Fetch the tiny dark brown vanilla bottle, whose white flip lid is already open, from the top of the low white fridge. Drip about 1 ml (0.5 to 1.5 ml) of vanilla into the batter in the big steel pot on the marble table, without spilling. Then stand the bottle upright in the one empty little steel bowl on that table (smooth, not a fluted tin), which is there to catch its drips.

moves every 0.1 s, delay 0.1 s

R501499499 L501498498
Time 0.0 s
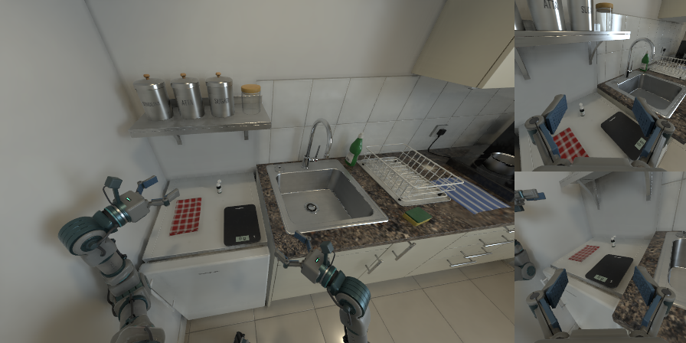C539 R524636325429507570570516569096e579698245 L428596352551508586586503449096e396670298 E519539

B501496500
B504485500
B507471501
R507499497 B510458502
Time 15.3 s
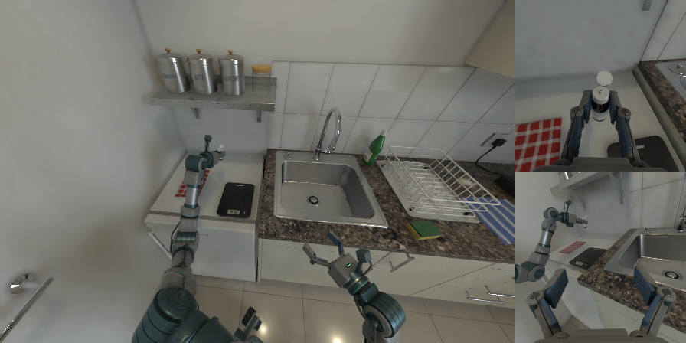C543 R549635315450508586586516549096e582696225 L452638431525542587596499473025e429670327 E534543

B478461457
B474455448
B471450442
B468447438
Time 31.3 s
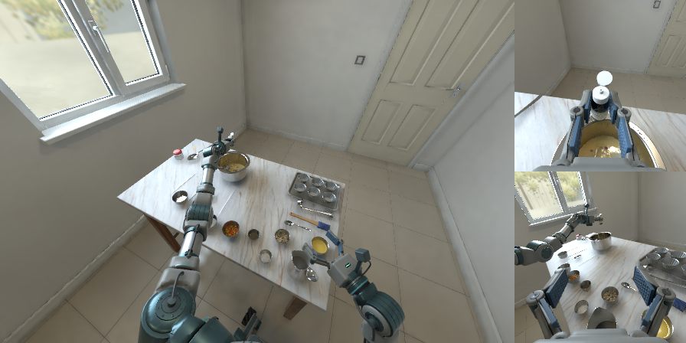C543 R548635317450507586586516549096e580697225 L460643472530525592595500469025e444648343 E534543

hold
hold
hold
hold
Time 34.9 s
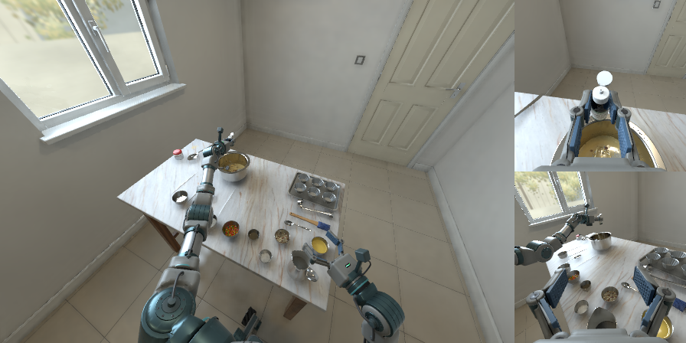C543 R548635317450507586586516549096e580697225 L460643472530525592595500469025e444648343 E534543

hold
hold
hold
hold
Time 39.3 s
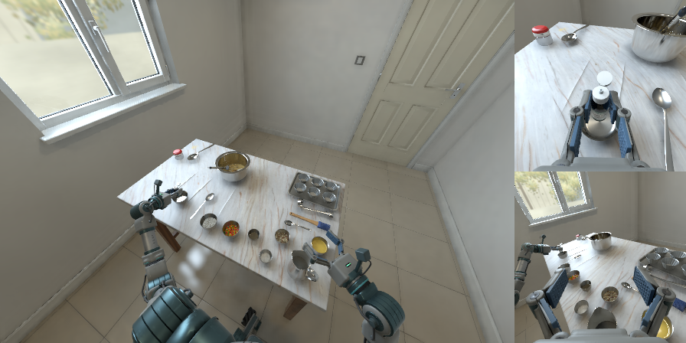C543 R548634317450507586586516549096e580696226 L392680403524542587596500473025e412690292 E534543

L501514498
L500506498
hold
hold
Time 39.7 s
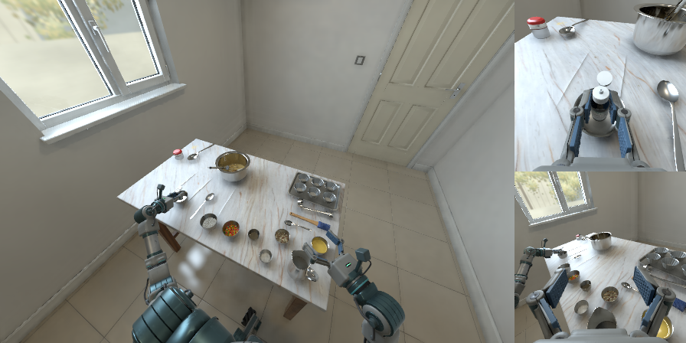C543 R548634317450507586586516549096e580696226 L392686403524542587596500473025e414692290 E534543

hold
hold
L501499499
L501501500500500499500e504500504
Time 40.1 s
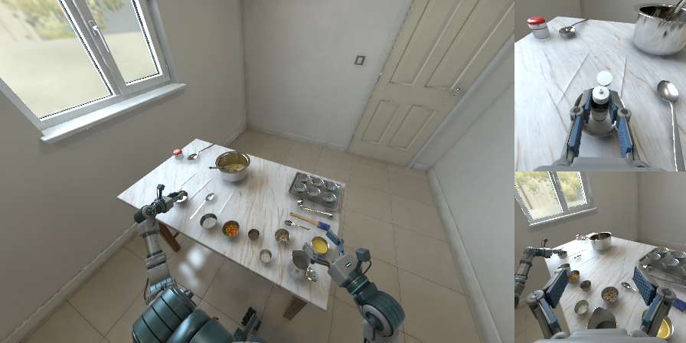C543 R548634317450507586586516549096e580696226 L392686403524542587596500473025e414692290 E534543

L500503500e504501504
L500504499
L500504498
L500503498
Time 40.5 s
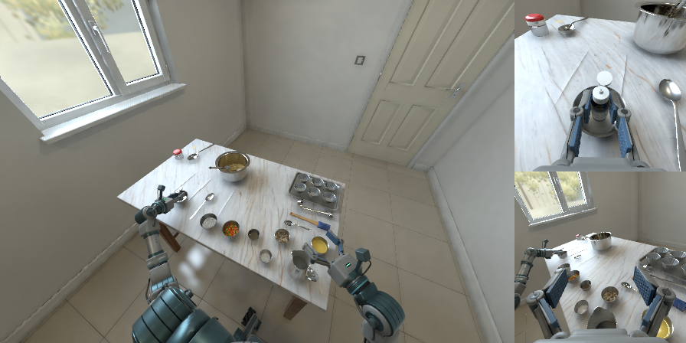C543 R548634317450507586586516549096e580696225 L392688403525542587596499473025e415692290 E534543

L501504498
L501504499
L500498499
hold
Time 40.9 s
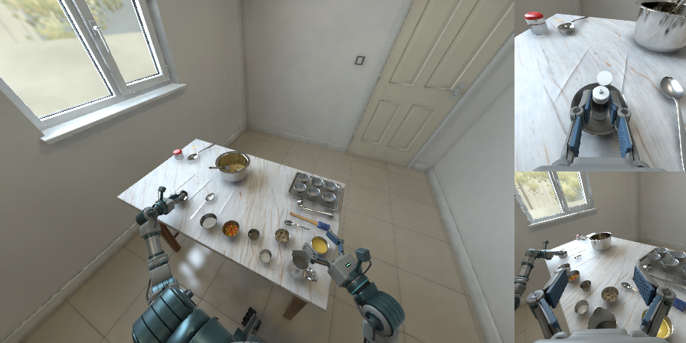C543 R548634317450507586586516549096e580696226 L392689403525542587596500473025e415693290 E534543

hold
hold
hold
hold
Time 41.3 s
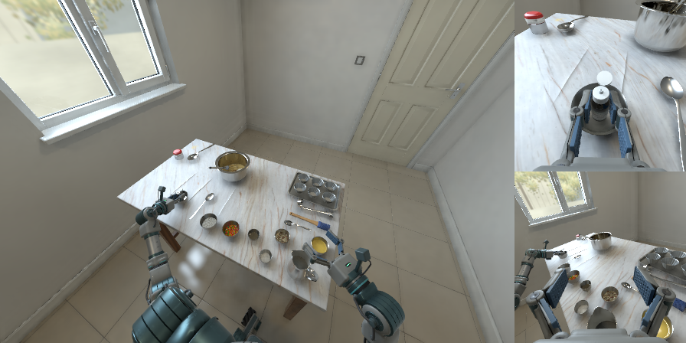C543 R548634317450507586586516549096e580696226 L392689403525542587596499473025e415693290 E534543

L500498499500500500510
hold
hold
hold
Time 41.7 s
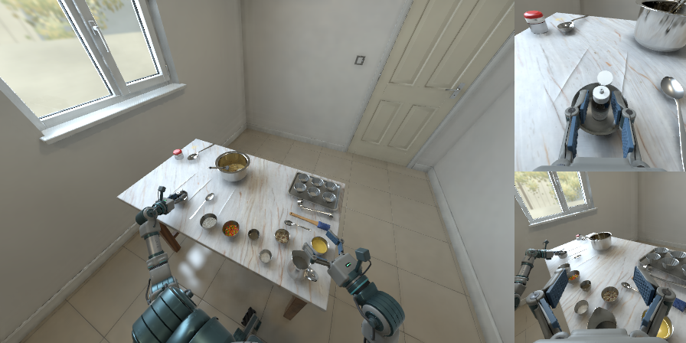C543 R548634317450507586586516549096e580696226 L392690403525543587596499473035e415693290 E534543

hold
L500495496
L499491491
L496484484
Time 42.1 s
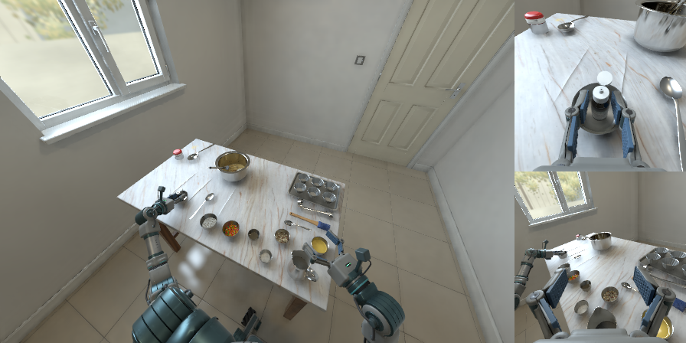C543 R548634317450507586586516549096e580696226 L392689402525542587596499473035e415693289 E534543

L494476478
L493470474
L493467473
L493465474e490495495
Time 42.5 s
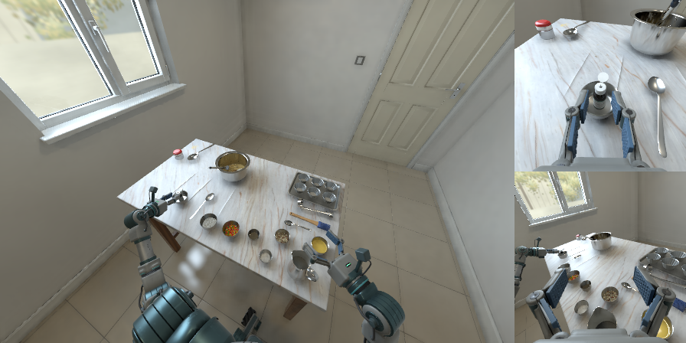C543 R548634317450507586586516549096e580696226 L390680394524542587596499473035e412692284 E534543

L494466476e490494498
L495472481e490494498
L497480486e492495499
L498488492e496497501
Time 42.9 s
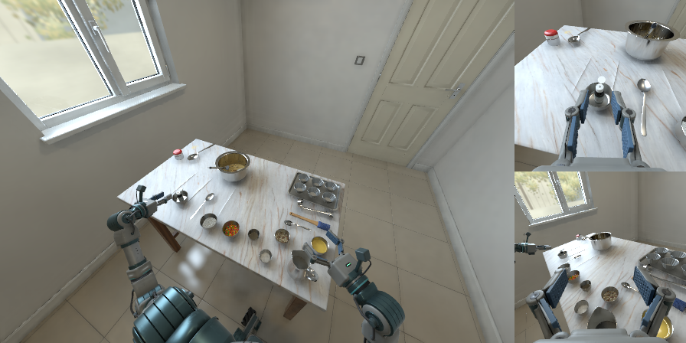C543 R548635317450507586586516549096e580696226 L387666384524542587596499473035e408691282 E534543

hold
L500497499
hold
hold
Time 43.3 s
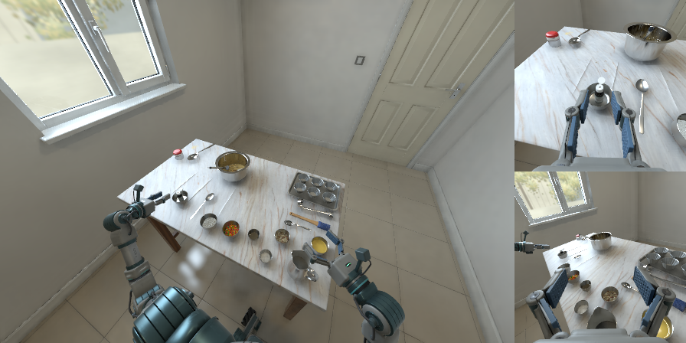C543 R548635317450507586586516549096e580696226 L386664383525542587596499473035e407690282 E534543

hold
hold
hold
hold
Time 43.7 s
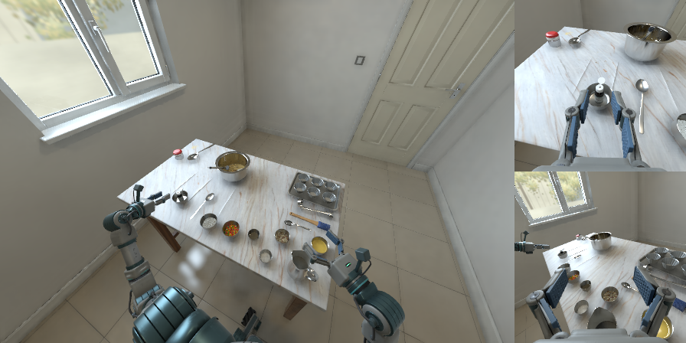C543 R548635317450507586586516549096e580696226 L386664383525542587596499473035e407690282 E534543

hold
hold
hold
hold
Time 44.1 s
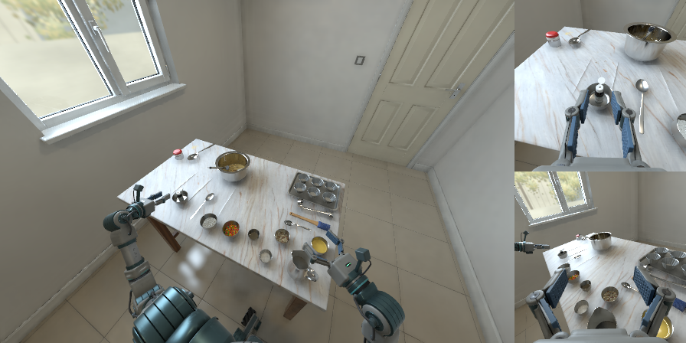C543 R548635317450507586586516549096e580696226 L386664383525542587596499473035e407690282 E534543

hold
hold
hold
hold
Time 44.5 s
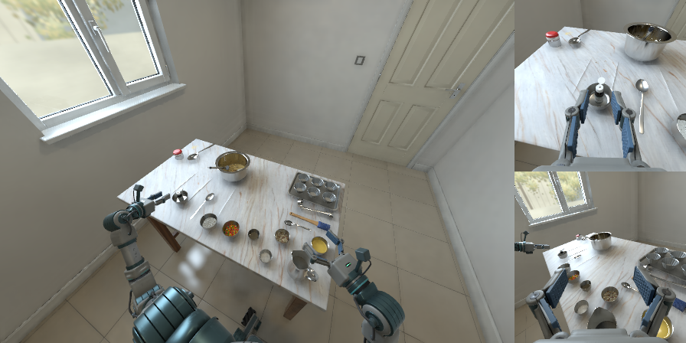C543 R548635317450507586586516549096e580696226 L386664383525542587596499473035e407690282 E534543

done
